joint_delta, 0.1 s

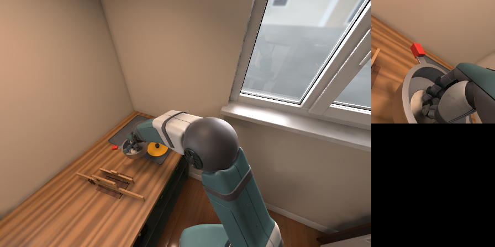R joints -49 28 99 15 0, 458 473 184, 1 2 -100, 67 75 2, 4, tips 15 37 124, 25 55 126, 6 55 125. Torso joints 630. Base. Head 4 42. Camera 24 179 769, 74 5 -67, 7 -100 0

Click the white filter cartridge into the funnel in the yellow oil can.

R500499500500500496t501516495i498493497m499491495 B501500504
